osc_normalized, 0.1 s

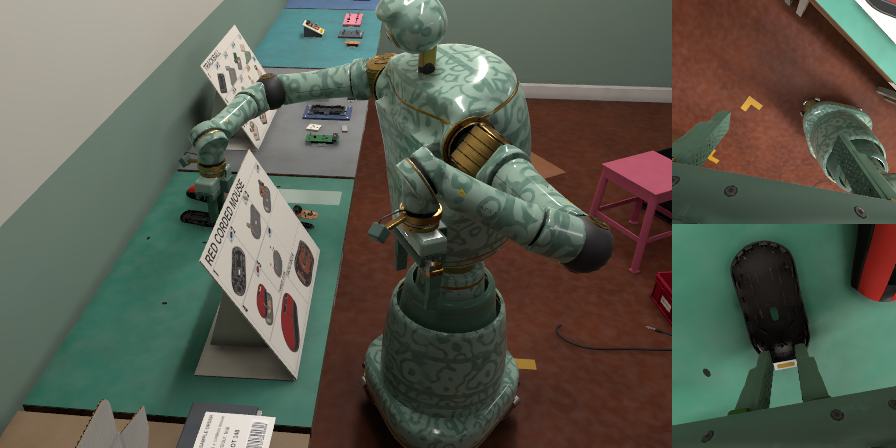R 578 -189 23, 0 -1 -100, -59 -80 1, 25. L 339 441 197, 0 0 -100, 0 -100 0, 110. Base. Camera 777 1270 903, -28 -80 -53, -94 34 -1

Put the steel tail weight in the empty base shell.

[0.000, 0.000, 0.000, 0.000, 0.000, 0.000, 0.28, 0.000, 0.000, 0.000, 0.000, 0.000, 0.000, -1.00, 0.000, 0.000, 0.000]
